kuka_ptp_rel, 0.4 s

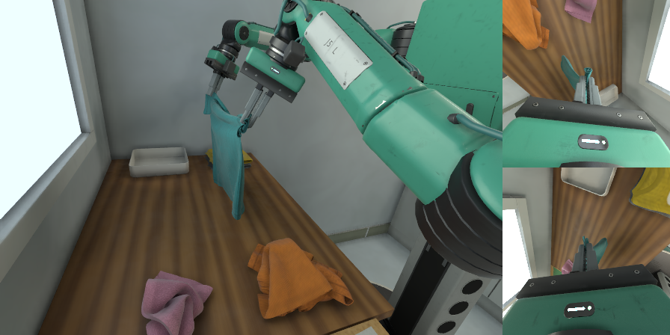R joints 88 60 -86 96 86 -68 87, 678 -341 1114, 36 21 -91, -69 -60 -41, 3. L joints 62 19 -55 109 48 -106 141, 596 30 1116, 40 -12 -91, 87 -26 42, 4. Torso joints 740. Base. Camera 661 508 1227, -15 -90 -41, -99 13 8

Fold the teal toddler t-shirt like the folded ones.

R: PTP_REL {A1 0.64, A2 -3.04, A3 2.79, A4 -5.74, A5 1.95, A6 1.30, A7 -2.66}
R: GRIP(0.2)
L: PTP_REL {A1 2.66, A2 0.06, A3 1.92, A4 -3.41, A5 -1.42, A6 2.42, A7 -2.99}
L: GRIP(1.5)
